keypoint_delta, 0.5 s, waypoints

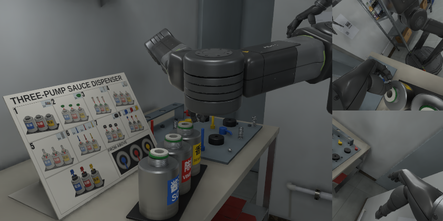R 623 51 1444, 0 100 0, -83 0 56, 96, tips 15 -12 123, 21 106 124, 4 106 125, -13 107 122, -28 104 102. L 90 250 818, 0 100 1, -89 0 -46, 7, tips 15 -35 124, 24 -56 125, 6 -58 125, -10 -41 61, -22 -40 55. Base. Camera 421, 0 27 96, 100 0 0

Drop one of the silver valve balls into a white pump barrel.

R500500500500500499500500499t500500500 L440482390506499501493499494t500496499i500502499m500501500r500500499l500501501 B500500500
